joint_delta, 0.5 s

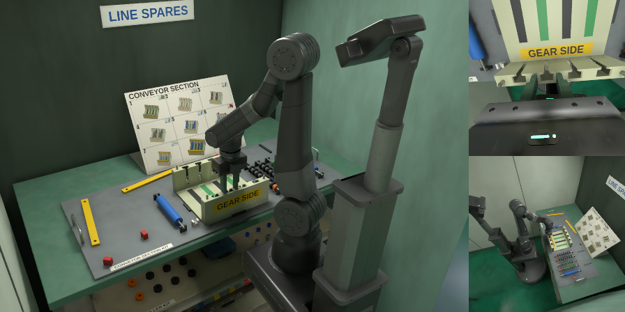R joints -26 15 118 0 48 21, 353 72 123, 0 0 -100, 9 -100 0, 36. Torso joints 479. Base. Camera -639 606 873, 76 -42 -49, -48 -88 1

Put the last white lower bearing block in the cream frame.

R494486495498515530490
